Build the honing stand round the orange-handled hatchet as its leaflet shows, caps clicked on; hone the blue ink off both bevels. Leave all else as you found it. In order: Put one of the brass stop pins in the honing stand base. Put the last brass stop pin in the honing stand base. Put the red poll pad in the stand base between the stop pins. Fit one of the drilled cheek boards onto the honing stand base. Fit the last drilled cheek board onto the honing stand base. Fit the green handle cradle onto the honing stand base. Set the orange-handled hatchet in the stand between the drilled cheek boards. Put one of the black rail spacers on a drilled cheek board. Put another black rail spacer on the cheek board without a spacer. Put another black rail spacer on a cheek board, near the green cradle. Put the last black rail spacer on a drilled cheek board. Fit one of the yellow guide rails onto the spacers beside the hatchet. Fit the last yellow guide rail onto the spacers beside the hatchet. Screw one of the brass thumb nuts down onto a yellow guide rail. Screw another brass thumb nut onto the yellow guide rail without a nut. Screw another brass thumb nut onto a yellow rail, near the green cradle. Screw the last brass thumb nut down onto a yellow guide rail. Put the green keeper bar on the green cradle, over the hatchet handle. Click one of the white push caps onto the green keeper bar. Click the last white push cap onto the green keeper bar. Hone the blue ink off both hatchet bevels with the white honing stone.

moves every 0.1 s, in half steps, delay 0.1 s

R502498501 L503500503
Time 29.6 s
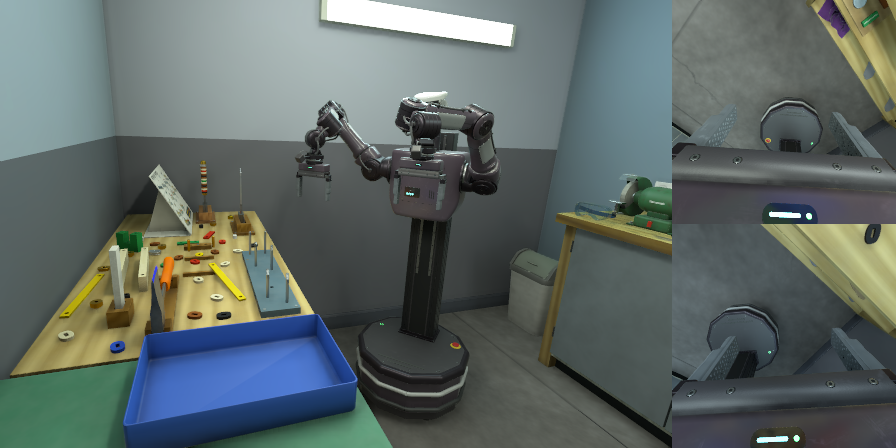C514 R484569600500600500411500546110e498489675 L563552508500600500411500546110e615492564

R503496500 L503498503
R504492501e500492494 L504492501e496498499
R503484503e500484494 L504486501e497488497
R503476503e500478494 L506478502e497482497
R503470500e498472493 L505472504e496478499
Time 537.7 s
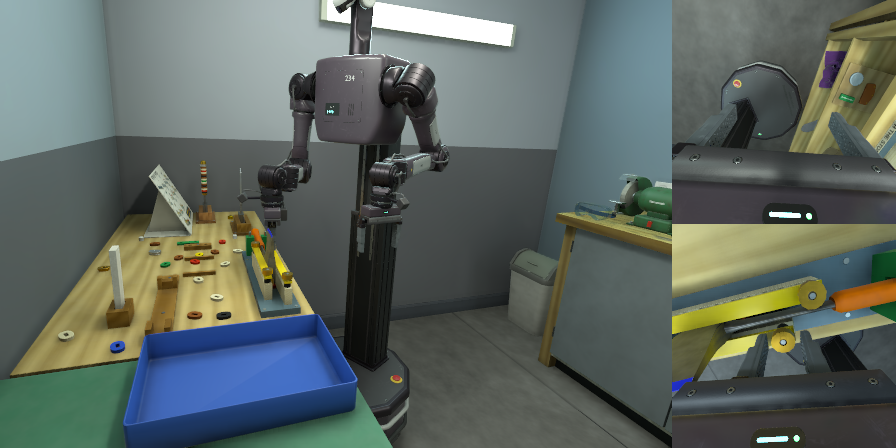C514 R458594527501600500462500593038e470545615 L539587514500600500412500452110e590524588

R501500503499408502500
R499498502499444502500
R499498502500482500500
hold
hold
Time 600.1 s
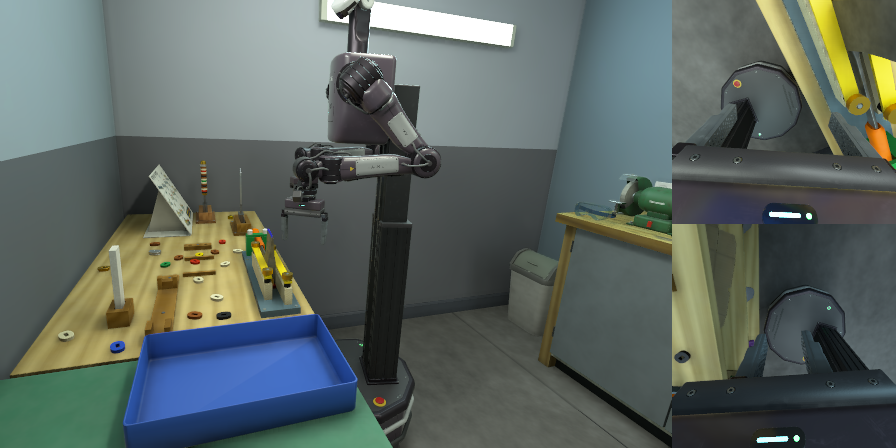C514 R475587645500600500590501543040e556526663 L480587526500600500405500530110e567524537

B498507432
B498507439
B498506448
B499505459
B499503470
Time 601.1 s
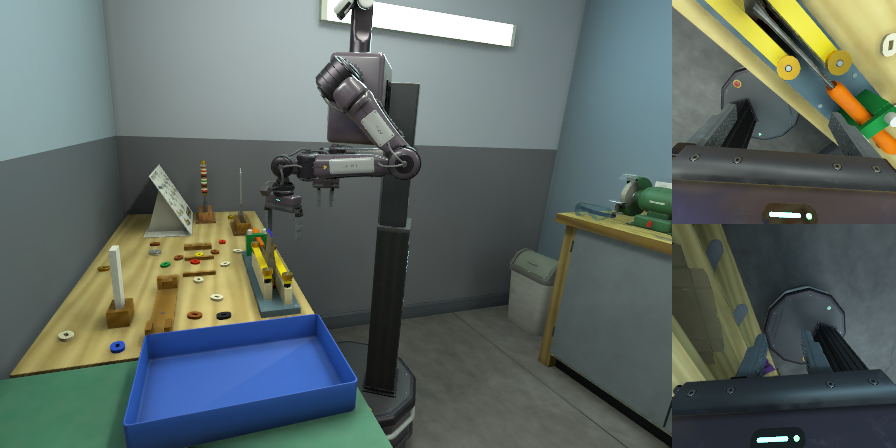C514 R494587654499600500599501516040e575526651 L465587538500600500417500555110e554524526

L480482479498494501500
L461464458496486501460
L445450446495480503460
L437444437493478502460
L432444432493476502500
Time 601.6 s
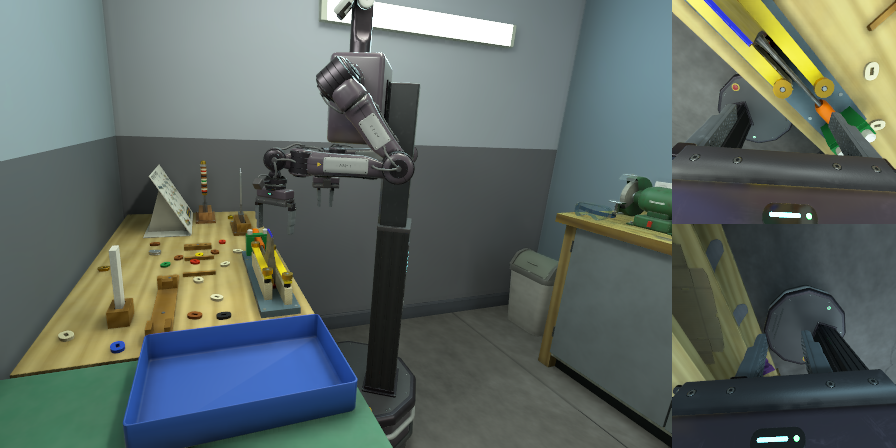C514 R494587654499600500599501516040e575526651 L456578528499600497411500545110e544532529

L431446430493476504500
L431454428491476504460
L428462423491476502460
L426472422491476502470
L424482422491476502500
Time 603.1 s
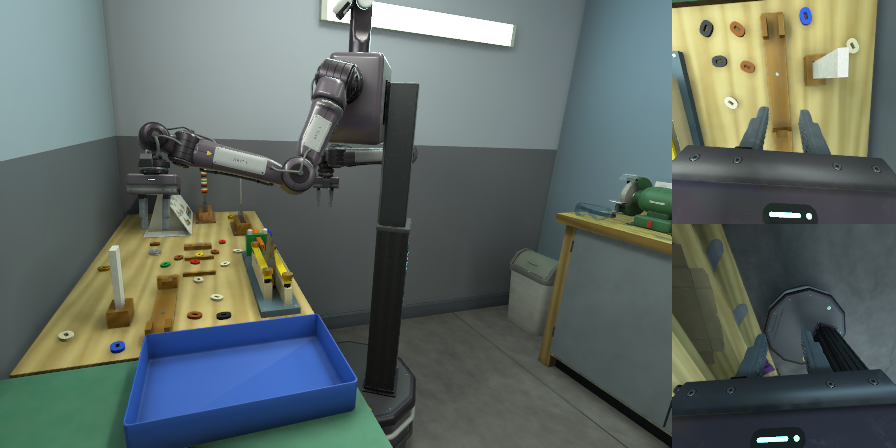C514 R494587653500600500599500516040e575526651 L393567464507597476402501478036e472530502

L444512443492484500500
L460508460494488501500
L480504481496494501500
hold
L503498503
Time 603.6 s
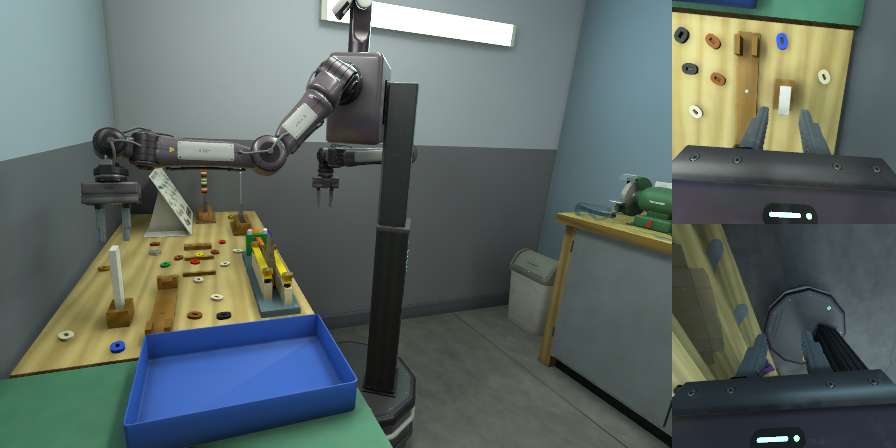C514 R494587653500600500599500516040e575526650 L382569452511596473406501466036e460521500

L503498503
hold
hold
hold
L503498505
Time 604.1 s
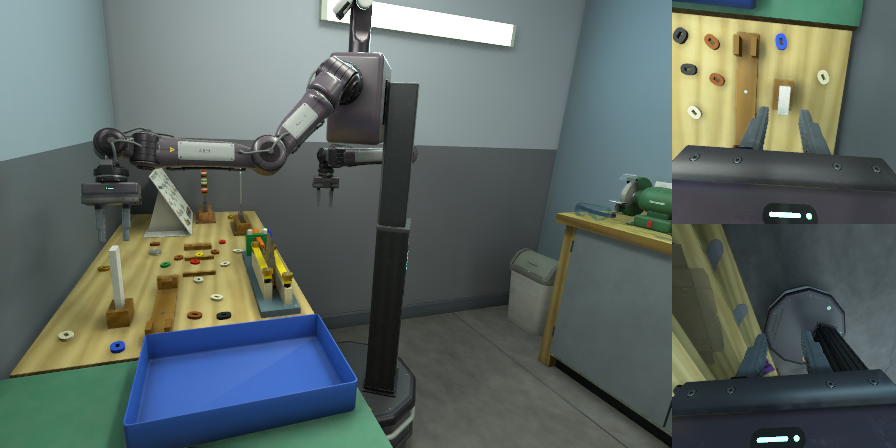C514 R494587653500600500599500516040e575526650 L382570452510596472406500467036e460521500

L503498505
hold
hold
L505504495
L507510489500498502500
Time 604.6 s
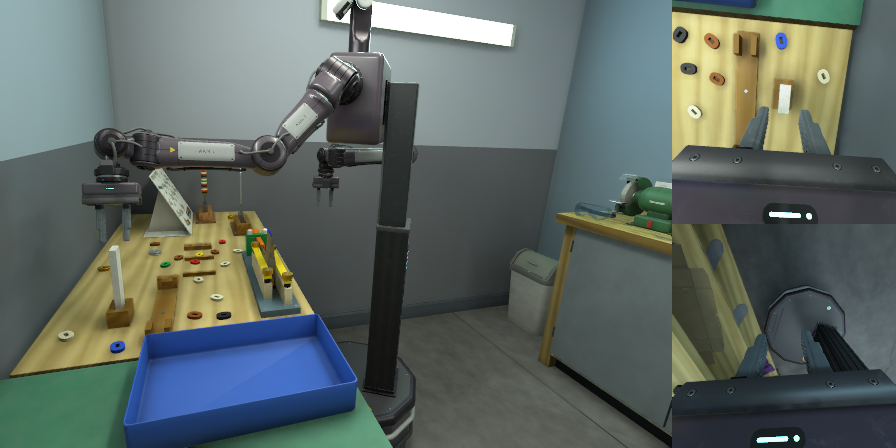C514 R494587653500600500599500516040e575526650 L382570452510596472406500467036e460522500

L507518489
L506522493
L505524495
L505524495
L506524493
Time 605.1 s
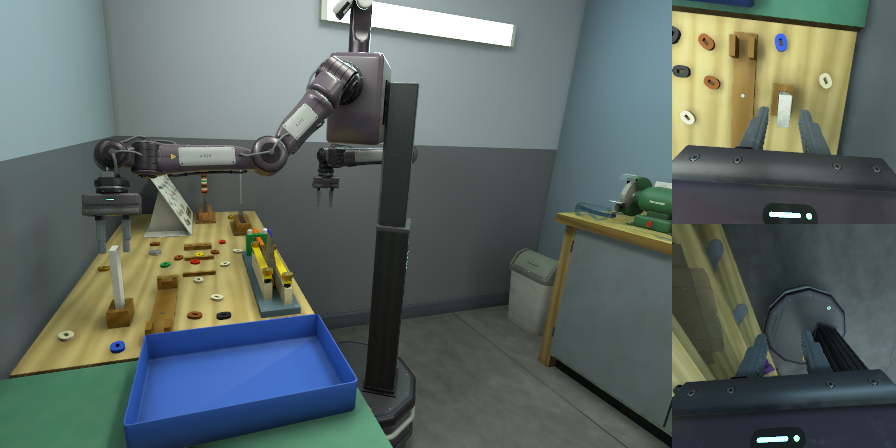C514 R494587653500600500599500516040e575526650 L383577450510596472406500466036e460522501

L506524493
L506524493
L505522495
L505512497
hold
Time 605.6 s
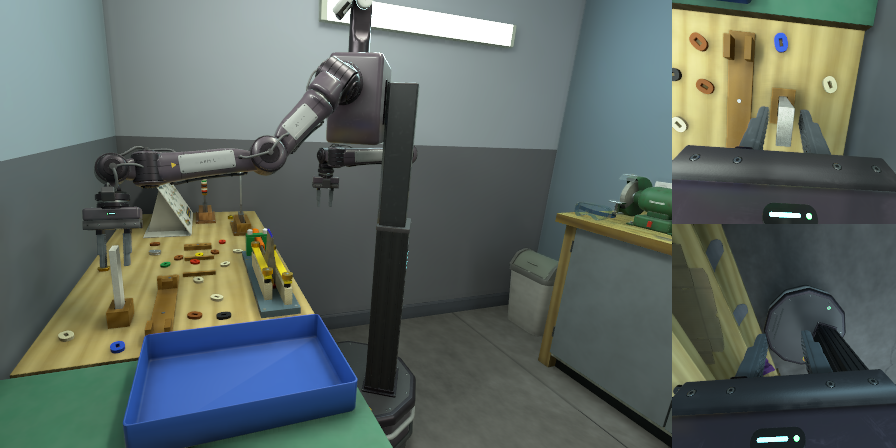C514 R494587653500600500599500516040e575526650 L383583448510596472406500466036e460522501

hold
L503496503500500500464
hold
hold
hold
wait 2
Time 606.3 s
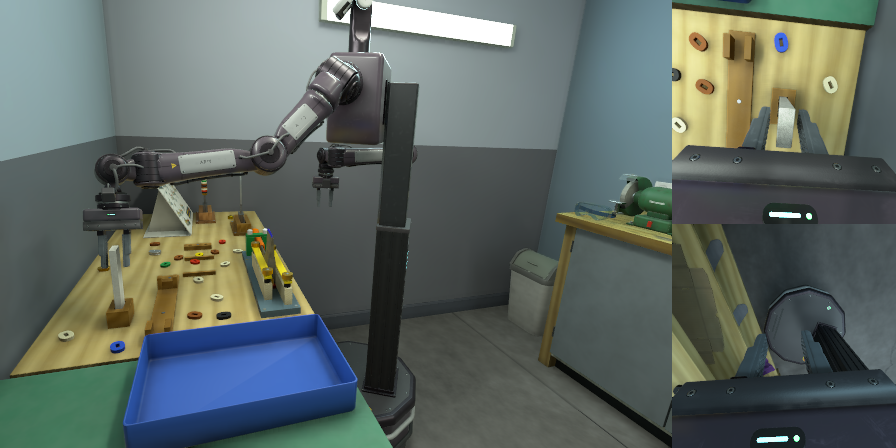C514 R494587653500600500599500516040e575526650 L384583448510596472406500466018e460522501

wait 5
L502496500
L502494499
hold
hold
hold
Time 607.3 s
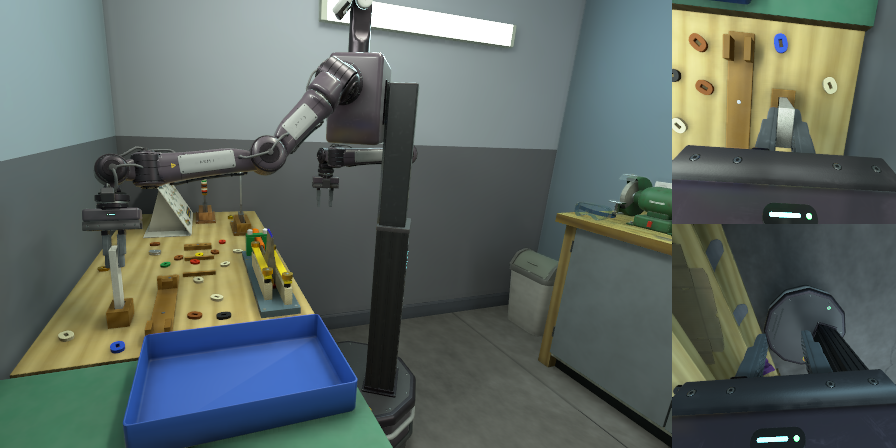C514 R494587653500600500599500516040e575526650 L384583447510596472406500466014e460521501

L503470503
L503444505
L502436507500502500500
L503440513500504502500
L500452525497510503500
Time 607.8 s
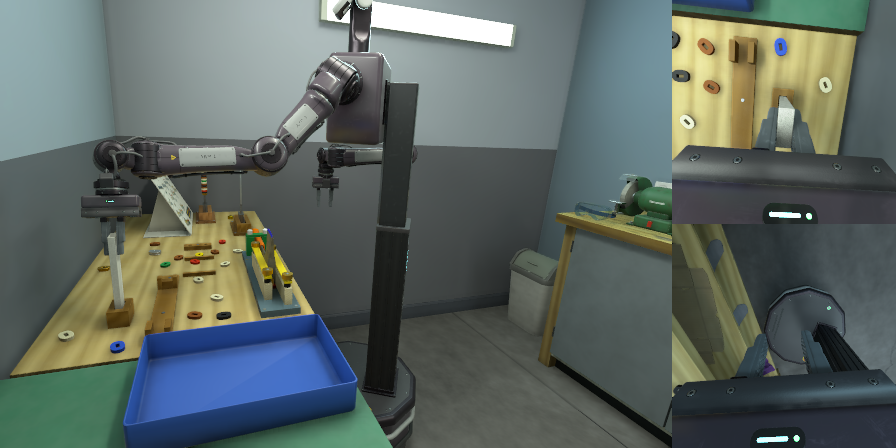C514 R494587653500600500599500516040e575526650 L384573448509596472406500467014e462522499

L498468534497516505500
L496472549498522510500
L496468559499524512500
L495464565499526512500
L494462566497528514500
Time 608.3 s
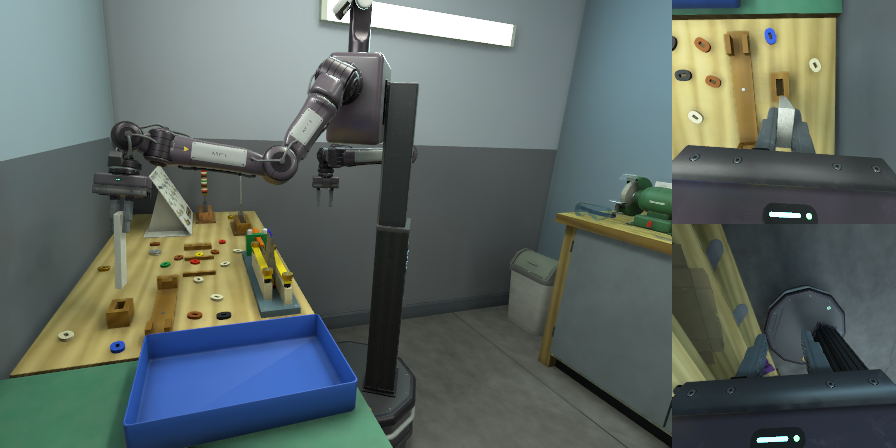C514 R494587653500600500599500516040e575526650 L382563462494595470401490488014e470530503

L494464568499530514500
L494468566501528513500
L496472552500522510500
L497478538499516506500
L499488520499508504500
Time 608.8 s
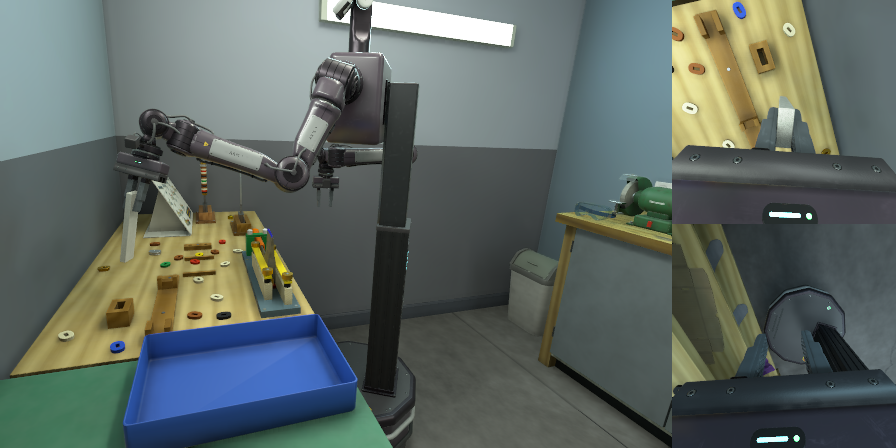C514 R494587654500600500599500516040e575526651 L380555478478593472403480511014e475535509

hold
hold
hold
hold
B499494506
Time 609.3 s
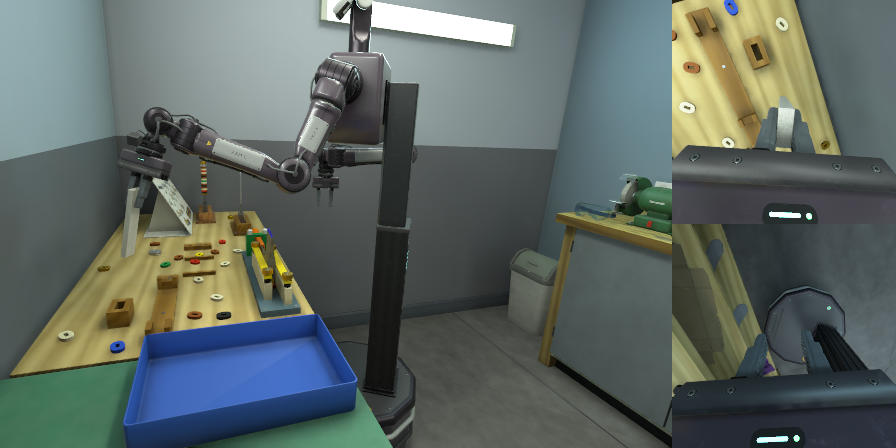C514 R494587653500600500599500516040e575526651 L380555478477593472403479512014e476535509

B497483516
B494471528
B492460537
B491451545
B491444552
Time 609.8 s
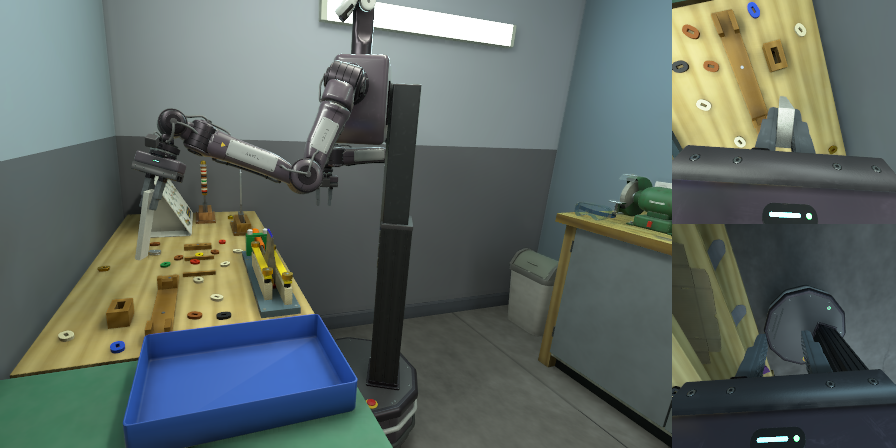C514 R493587663500600500597500525040e574526670 L396555477479593470402479502014e492535520

B490440557
B490438560
B490438560
B491440557
B491445552
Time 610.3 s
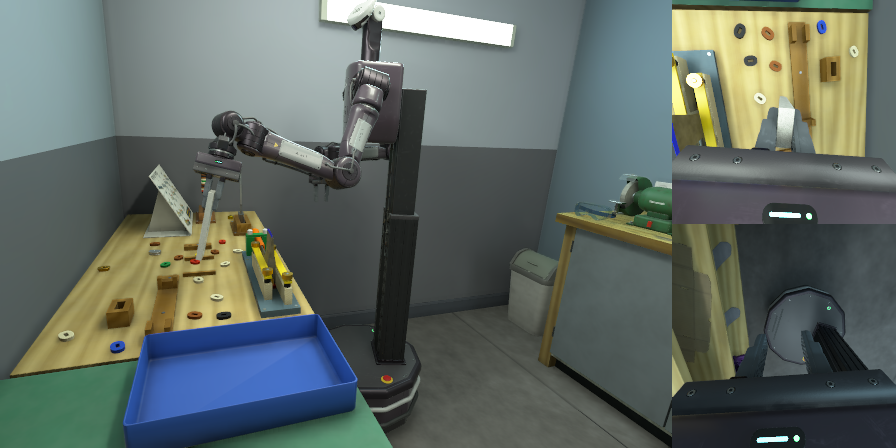C514 R486587687500600500588500548040e564526711 L437555484487593466405479478014e517535545

B492452546
B493461538
B494472528
B496483517
hold
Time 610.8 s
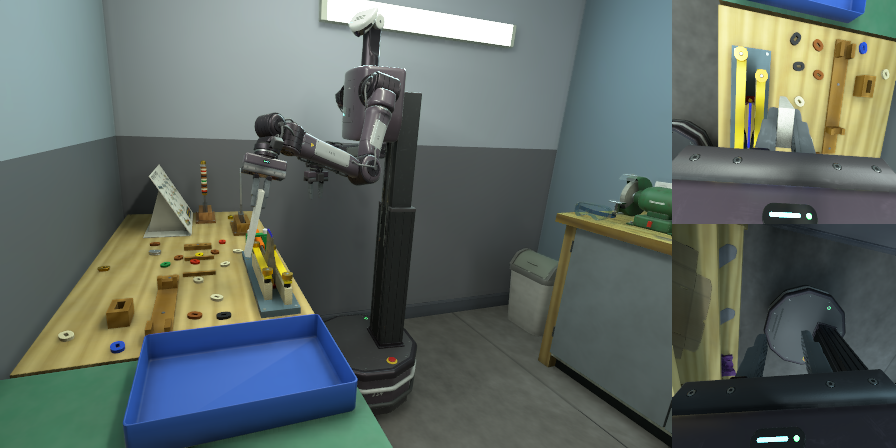C514 R480587699500600499581501559040e554526733 L457554491492593464408479467014e530535562

hold
hold
hold
hold
hold
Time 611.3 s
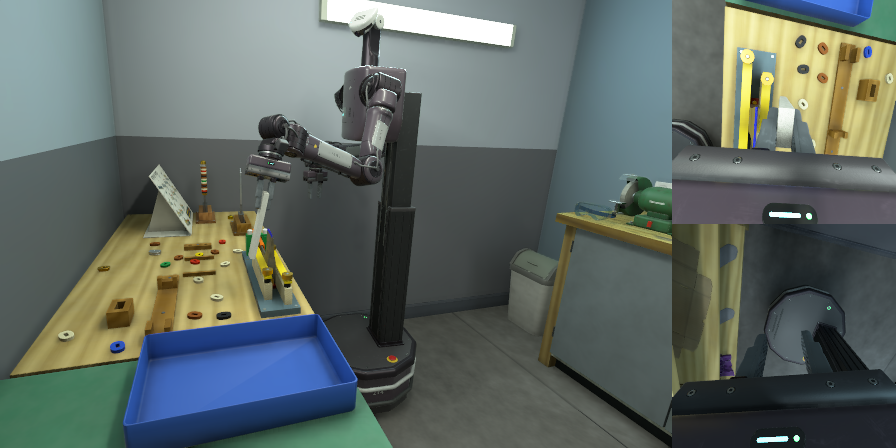C514 R480587698500600500581500559040e555526732 L458555490492593465408479466014e530535561

hold
hold
hold
hold
L498504509
